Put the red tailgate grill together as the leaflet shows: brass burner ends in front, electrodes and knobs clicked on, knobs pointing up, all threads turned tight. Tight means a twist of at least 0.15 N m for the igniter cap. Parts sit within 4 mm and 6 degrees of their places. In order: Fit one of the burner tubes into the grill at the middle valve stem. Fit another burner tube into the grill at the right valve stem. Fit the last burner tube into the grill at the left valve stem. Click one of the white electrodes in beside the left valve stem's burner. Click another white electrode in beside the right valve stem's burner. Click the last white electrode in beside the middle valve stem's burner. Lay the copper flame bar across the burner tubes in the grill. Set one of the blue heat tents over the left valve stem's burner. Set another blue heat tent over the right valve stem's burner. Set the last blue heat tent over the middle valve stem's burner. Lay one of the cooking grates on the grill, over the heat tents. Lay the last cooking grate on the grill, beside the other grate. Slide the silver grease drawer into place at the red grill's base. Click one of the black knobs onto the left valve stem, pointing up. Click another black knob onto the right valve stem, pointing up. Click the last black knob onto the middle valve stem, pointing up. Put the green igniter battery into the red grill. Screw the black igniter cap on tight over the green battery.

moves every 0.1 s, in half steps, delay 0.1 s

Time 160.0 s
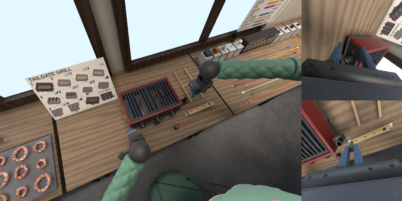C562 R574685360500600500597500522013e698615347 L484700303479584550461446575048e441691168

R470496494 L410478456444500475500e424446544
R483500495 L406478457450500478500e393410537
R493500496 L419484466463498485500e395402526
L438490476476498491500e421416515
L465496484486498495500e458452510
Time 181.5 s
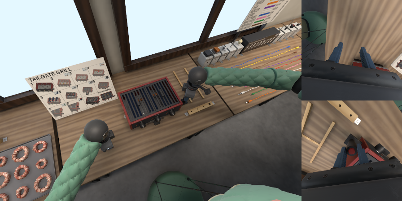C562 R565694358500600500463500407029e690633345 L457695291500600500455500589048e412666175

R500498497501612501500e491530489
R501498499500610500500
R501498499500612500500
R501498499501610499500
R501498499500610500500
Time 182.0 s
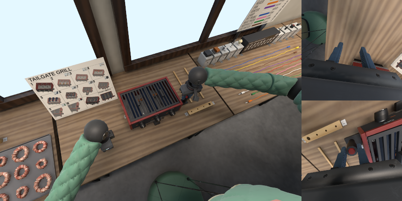C562 R565694358500600500401500483029e690641341 L457695291500600500455500589048e412666175

R500498497500612500500e487534485
R501498499500610500500
R501498499500610500500
R501498499500610500500
R501498499500582500500e487530488
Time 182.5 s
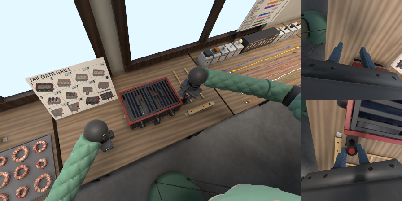C562 R565695358500600500433500575029e689650335 L457695291500600500455500589048e412666175

R501498499500540500500
hold
hold
R501498499500500500510
hold
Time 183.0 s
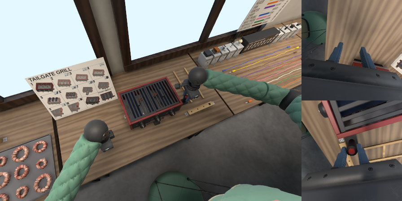C562 R565695358500600500465500594029e688654333 L457695291500600500455500589048e412666175

hold
hold
R503498497500490500500
R501498496500450500500
R501496499500410500500
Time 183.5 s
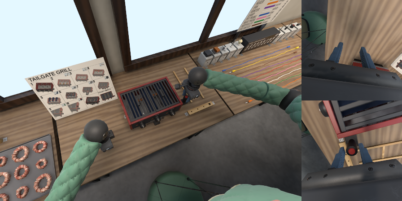C562 R565695358500600500459500591039e688654333 L457695291500600500455500589048e412666175

R501496499500394500500
R501498499500388500500e500460527
R501498499500388500500
R503496500500388500500
R503498497500390500500
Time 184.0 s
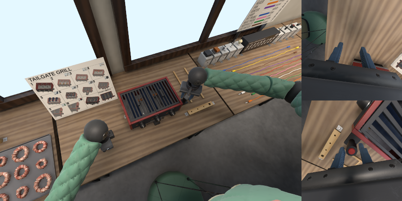C562 R565695358500600501402500518039e690645339 L457695291500600500455500589048e412666175

R501496499499388501500
R501496499497390500500e494468521
R501496499500390500500
R501498499500388500500
R500498497500392500500
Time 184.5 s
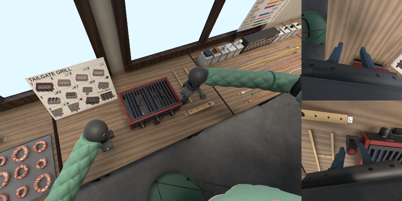C562 R565695358500600500433500426039e691636343 L457695291500600500455500589048e412666175

R500496497500388500500
R501496499500388500500e494472519
R501498499500388500500
R501498499500390500500
R503498497500390500500
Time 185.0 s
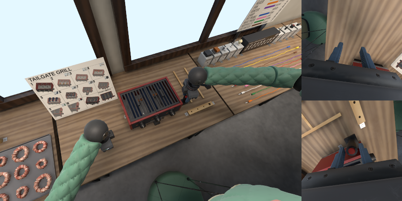C562 R565695358500600500527500404039e690629347 L457695291500600500455500589048e412667175

R501496499500388500500e492474514
R501496499500388500500
R501496499500388500500
R501498499500390500500
R501496499500388500500
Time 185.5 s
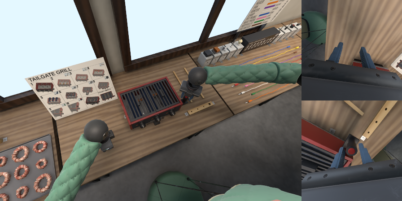C562 R565695358500600500593500463039e690623349 L457695291500600500455500589048e412666175

R501498499500388500500e489476515
R500498497500402500500
R500496497500440500500
R501496499500476500500
R501498499
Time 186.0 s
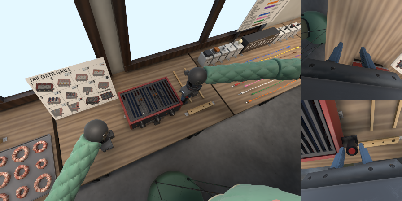C562 R565695358500600500588500548039e689617352 L457695291500600500455500589048e412666175

R501498499500500500461
hold
hold
hold
hold
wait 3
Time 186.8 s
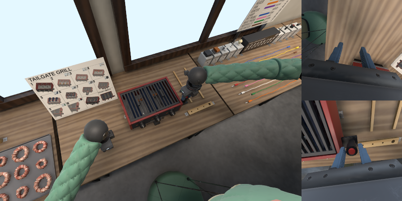C562 R565695358500600500588500548030e689617352 L457695291500600500455500589048e412666175

R503498497500510500500
R501498496500550500500
R501498496500590500500
R501498496500608500500
R501498496500610500500e496520496
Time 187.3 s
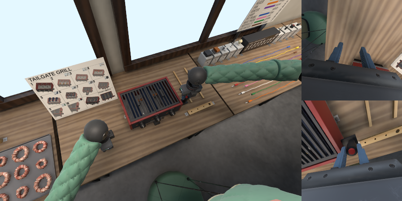C562 R565695358501600500597499526029e689620351 L456695291500600500455500589048e412666175

R500498497501612501500
R500498497501614501500
R500498497501612501500
R500498497500612500500
R500498497501612501500
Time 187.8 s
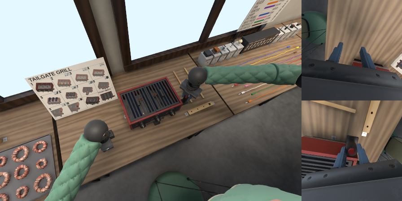C562 R565695358501600500567500426029e690625348 L457695291500600500455500589048e412666175

R500498497501610501500e497524492
R500498497500612500500
R500498497500610500500
R500498497501612501500
R500498497501610501500
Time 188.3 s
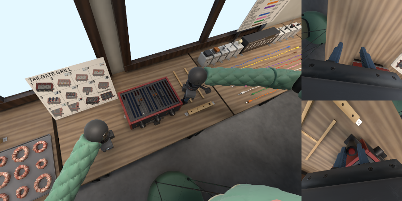C562 R565695358501600500472500404029e690632345 L457695291500600500455500589048e412666175

R500498497501610501500e493528490
R500498497500610500500
R500498497500610500500
R501498499500612500500
R501498499500610500500
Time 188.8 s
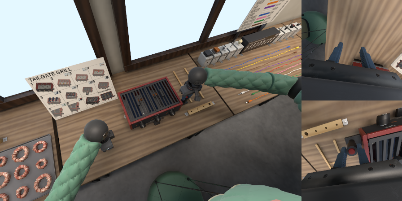C562 R565695358500600500404500472029e690640341 L457695291500600500455500589048e412666175

R501498499501610499500e488534486
R501498499501612499500
R501498499501612499500
R501498499500610500500
R501498499500600500500e485534484
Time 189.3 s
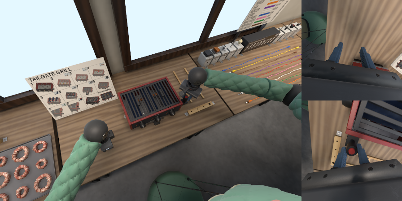C562 R565695358500600500426500567029e689649336 L456695291500600500455500589048e412666175

R501498499500560500500
hold
hold
R501498499500500500510
hold
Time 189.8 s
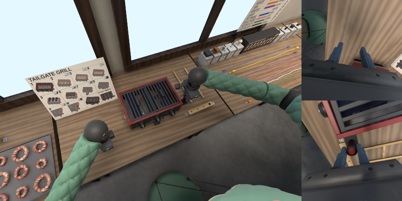C562 R565695358500600500464500593029e688654333 L457695291500600500455500589048e412666175

hold
hold
hold
R503498497500472500500
R503498497500428500500
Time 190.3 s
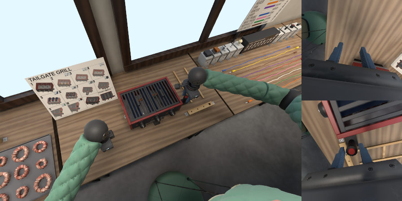C562 R565695358500600500464500593039e688654333 L457695291500600500455500589048e412666175

R501496499500398500500
R501496499500390500500e500462527
R501496499500390500500
R501496499500390500500
R501498499499388501500
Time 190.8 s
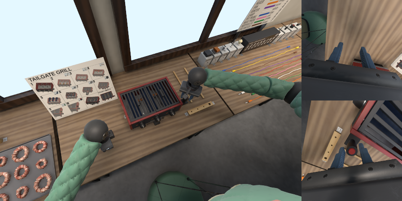C562 R565695358501600500404500527039e689645338 L457695291500600500455500589048e412666175

R501498499499388501500e497468521
R501496499500390500500
R501496499500390500500
R501498499500390500500
R501498499500390500500e494470519
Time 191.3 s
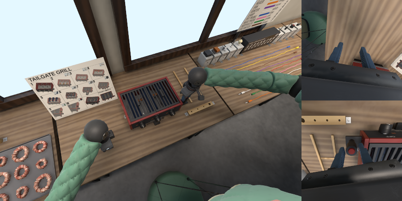C562 R565695358500600500426500432039e690637343 L457695291500600500455500589048e412666175

R501496499500390500500
R501496499500388500500
R501498499500390500500
R501496499500390500500
R503498497499390499500
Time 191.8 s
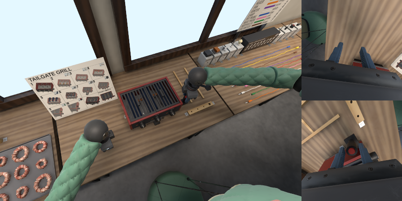C562 R565695358500600500518500402039e690630346 L457695291500600500455500589048e412666175

R501496499500388500500e491474516
R500498497500390500500
R501496499500388500500
R501498499500390500500
R501496499500390500500e489476515
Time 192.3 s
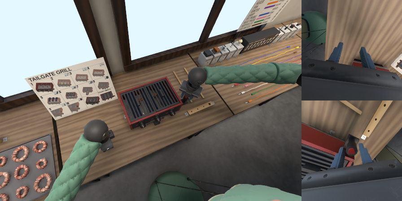C562 R565695358500600500593500463039e690623349 L457695291500600500455500589048e412666175

R501496499500388500500
R500496497499392501500
R500498497499418501500
R501498499500460500500
hold
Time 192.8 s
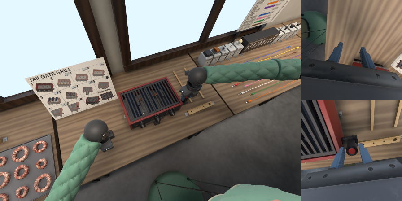C562 R565695358500600500590500544039e689618352 L457695291500600500455500589048e412666175

R501498499500500500461
hold
R501498499500500500500
hold
hold
R501498499500528500500
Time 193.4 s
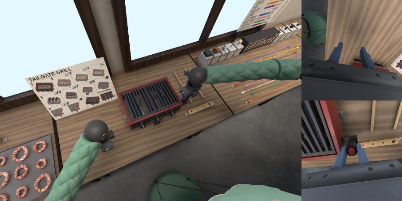C562 R565695358500600500588500548029e689617352 L457695291500600500455500589048e412666175

R501498499500570500500
R501498499500598500500e494516497
R501498499500606500500
R500498497500608500500
R500498497500608500500
